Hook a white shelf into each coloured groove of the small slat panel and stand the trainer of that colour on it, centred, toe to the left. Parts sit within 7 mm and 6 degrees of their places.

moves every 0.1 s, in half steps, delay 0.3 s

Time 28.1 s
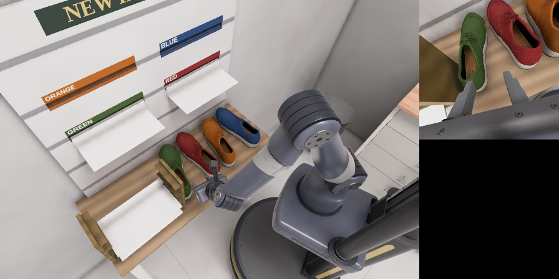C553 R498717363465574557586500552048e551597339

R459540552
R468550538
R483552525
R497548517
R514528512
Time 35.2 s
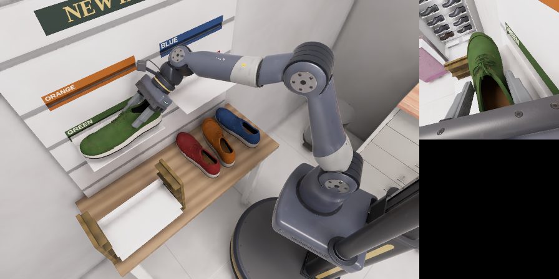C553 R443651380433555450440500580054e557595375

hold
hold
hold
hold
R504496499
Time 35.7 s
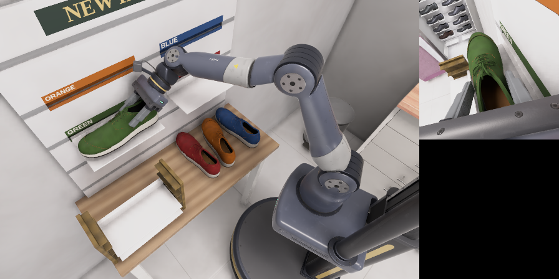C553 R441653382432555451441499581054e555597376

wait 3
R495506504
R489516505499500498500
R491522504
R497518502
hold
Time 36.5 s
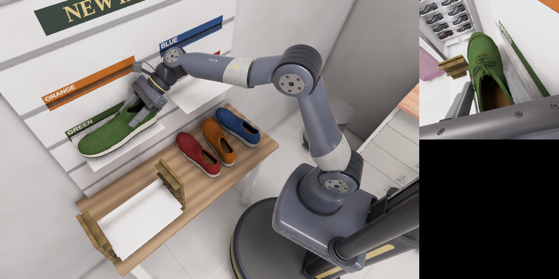C553 R440655382433556451441500581054e553598377

R503500500
R503498500500500500500
hold
hold
R503500500500500500522
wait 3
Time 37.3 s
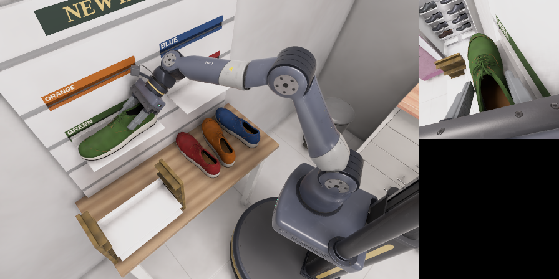C553 R439657383433556451441500580054e552600377

hold
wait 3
R512480506
R525458514
R538442522501504502500
R543438526501508504500
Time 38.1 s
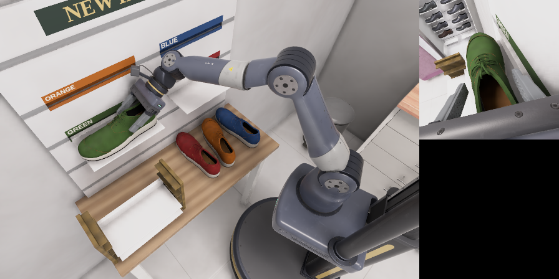C553 R439657383433556451441500580076e552599377

R548448522497518510500
R555464517498528514510
R563478511499532516500
R568492512498534514500
R571510510495534514500
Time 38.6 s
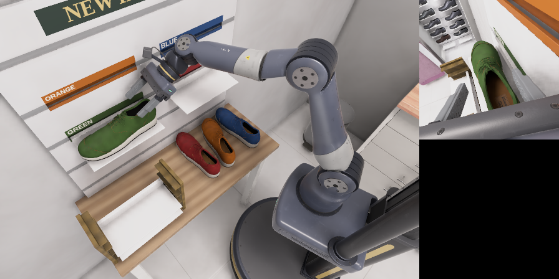C553 R450643389425552458450498586076e567589373

R572528504495534511500
R572548500496536508500
R569562497494536505500
R564572493491534501500
R560576491492532499500
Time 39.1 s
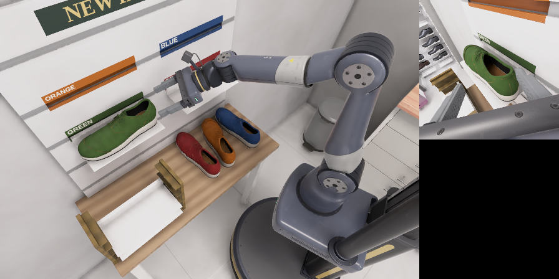C553 R468645392410540484481496598086e586581362

R557580493492532496500
R551580495492532496500
R548580498491532494500
R544580500491534491500
R543582501491534491500
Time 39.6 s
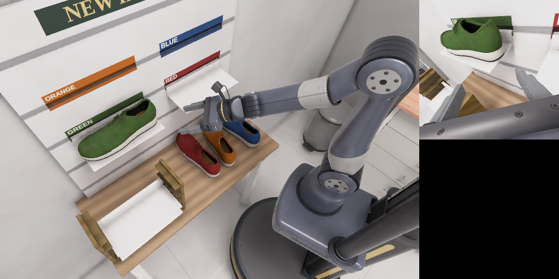C553 R485666390409540511513504599086e588580359

R540582501494536492500
R537578500496538491500
R536576499496538488500
R535574497496536488500
R534572495497536490500
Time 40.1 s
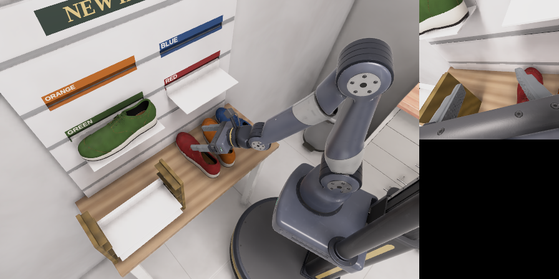C553 R496689390420548536545508589086e574584360

R534568495497536490500
R534566493499536488500
R530558493500532490500
R521540495500522493500
R515524497499514496500
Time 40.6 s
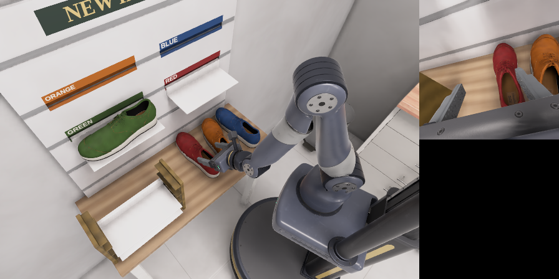C553 R506709388442557558573504569086e553594353

hold
hold
hold
hold
hold
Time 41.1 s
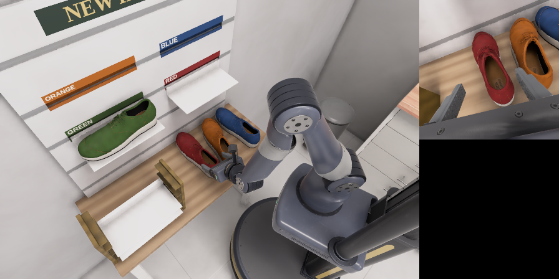C553 R510717387454559566582500557086e547599349

R501500502
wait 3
R491504514
R480512527498500501500
R470520541
R465526550500500503500
R470534547
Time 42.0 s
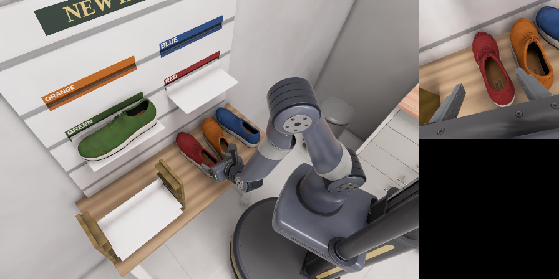C553 R508718389454559566582500557086e545600352

R476538535
R480538527
R485538523
R490532520
R492524516
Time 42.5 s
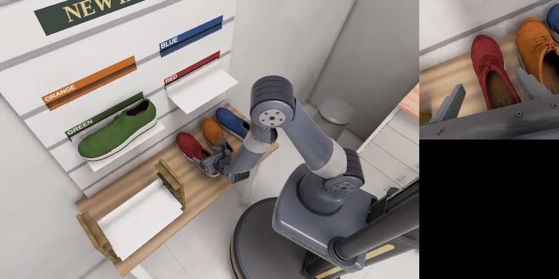C553 R500727400454559566582501557086e536610361

R496512508
R500504503
hold
R503498500500500500460
hold
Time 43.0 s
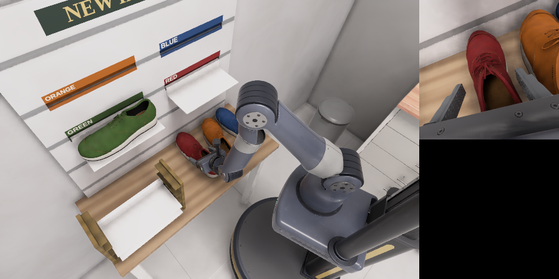C553 R497734404453559566582501557086e532615365

hold
hold
hold
hold
hold
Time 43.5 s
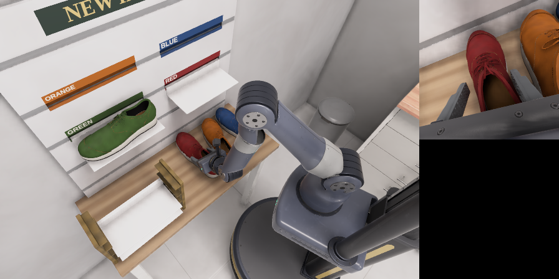C553 R497734404454559566582501557062e532615365

hold
hold
R503480498498500501490
R505458494498498501490
R506440481497486507500
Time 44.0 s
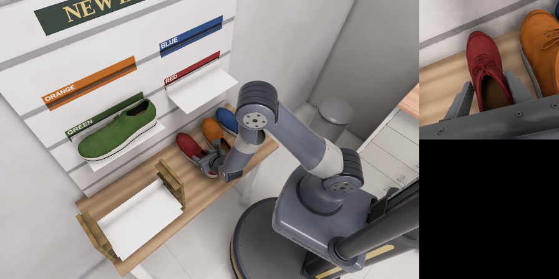C553 R497734404454559566582501557054e532615365

R506432471495476511500
R505430466495470511500
R507434465495468511500
R513434471495466511500
R517436475497466512500
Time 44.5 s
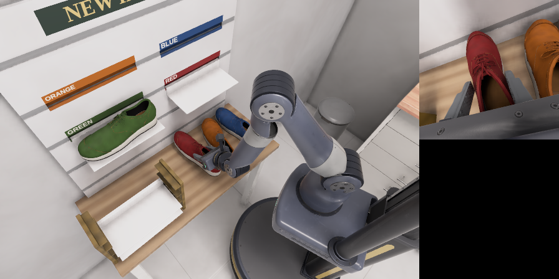C553 R498721399443559557574507567054e546601364

R520438483498466511500
R525436490500466510500
R528436494503466510500
R529436499503466510500
R530436501504466509500
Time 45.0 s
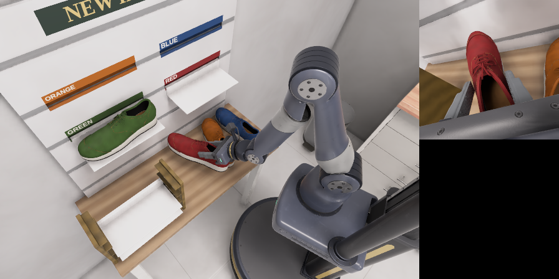C553 R502703392423554533548515587054e567588367

R531434502506466508500
R531434505506464508500
R530432511506464508500
R527428517507466507500
R523424525509466506500
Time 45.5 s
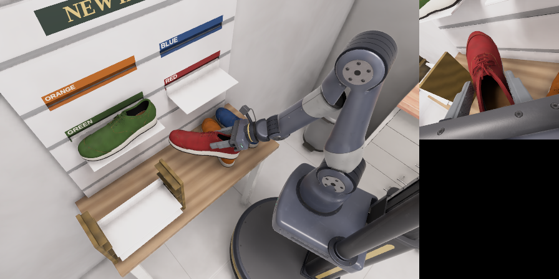C553 R510686392412547507515515598054e590580366

R517424540507466503500
R510424555506466501500
R503430569507470500500
R496438580507472500500
R491448586509474499500
